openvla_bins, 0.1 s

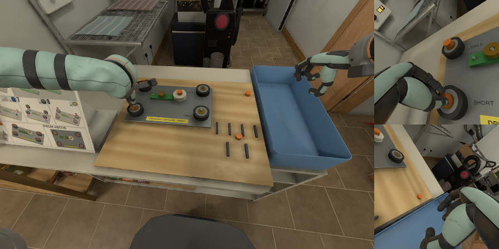R 310 -100 379, 3 57 82, -22 -80 56, 22, tips 13 16 90, 14 63 91, 5 37 62. L -195 -78 513, 3 57 82, 54 68 -49, 4, tips 13 -31 105, 17 -49 106, 3 -46 104. Base. Head 7 42. Camera 447, -3 -57 -82

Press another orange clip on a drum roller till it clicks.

128 128 128 128 128 128 68 128 128 128 128 128 128 128 128 128 128 128 128 128 128 128 1 128 128 128 128 130 128 128 129 128 128 128 128 128 128
